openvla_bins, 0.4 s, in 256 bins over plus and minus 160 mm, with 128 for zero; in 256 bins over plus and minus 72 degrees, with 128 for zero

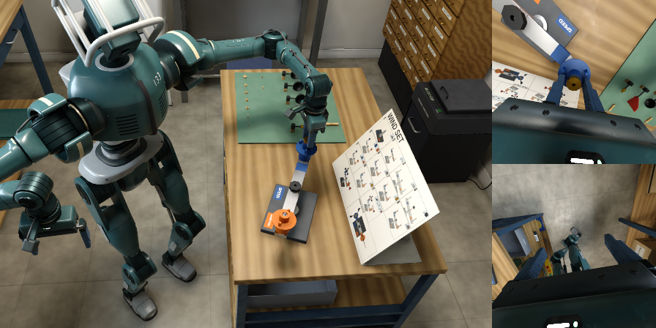R -441 195 1043, -4 68 73, -98 11 -16, 110. L 199 -79 1398, -3 68 73, -21 -72 66, 35. Base. Camera 1182, 4 -67 -74

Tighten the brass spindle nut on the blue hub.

128 128 128 128 128 128 255 128 128 128 130 74 70 81 128 128 128
